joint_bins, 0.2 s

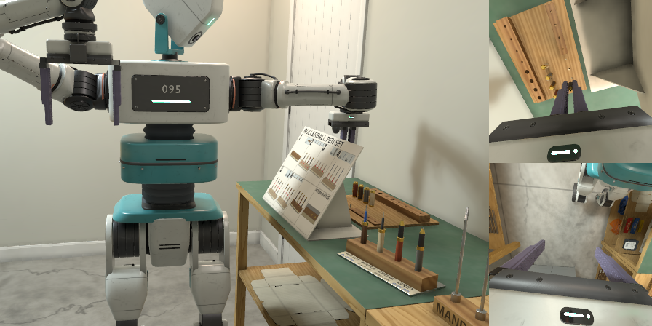R joints 126 49 -90 112 -57 105 -112, 349 -200 351, 0 0 -100, 0 100 0, 128. L joints 94 56 83 109 -93 -92 11, -79 608 163, 0 1 -100, -7 -100 -1, 11. Torso joints 388. Base. Camera 1437 -66 486, -96 20 -21, 20 98 3

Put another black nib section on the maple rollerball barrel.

128 128 128 128 128 128 128 255 125 105 121 135 123 118 167 1 128 128 128 128
